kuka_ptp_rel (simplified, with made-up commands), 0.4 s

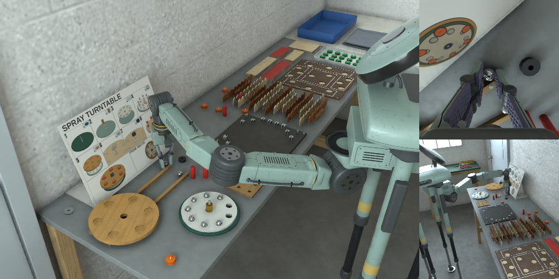R joints -25 99 86 71 -98 -97 14, 832 -115 25, -1 0 -100, -87 -49 1, 18. Torso joints 605. Base. Camera 394 1103 992, 18 -81 -56, -98 -21 -1

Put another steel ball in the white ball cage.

PTP_REL {A1 0.38, A2 1.75, A3 -1.89, A4 -1.25, A5 -0.88, A6 -2.49, A7 0.38}
GRIP(0.1)
